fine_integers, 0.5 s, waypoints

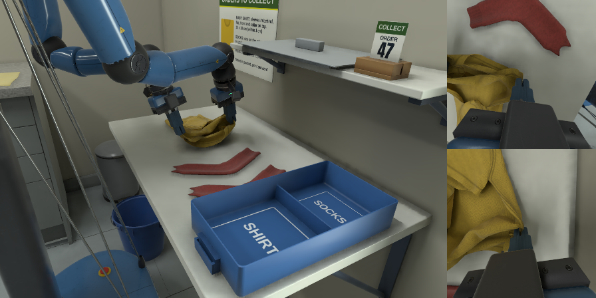R 559 -7 893, 26 15 -95, 96 2 27, 3. L 367 -30 893, 26 -21 -94, -96 -12 -24, 2. Base. Camera 73 -860 1257, 43 79 -44, 88 -47 1
55936,-708,89316,20954,21826,4470,252,36654,-3021,89303,-22778,20660,-5343,215,0,0,0

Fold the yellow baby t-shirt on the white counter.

55144,-2071,89262,21035,22198,3854,111,38585,-4324,89168,-22437,20736,-6077,41,-12,-14,-2
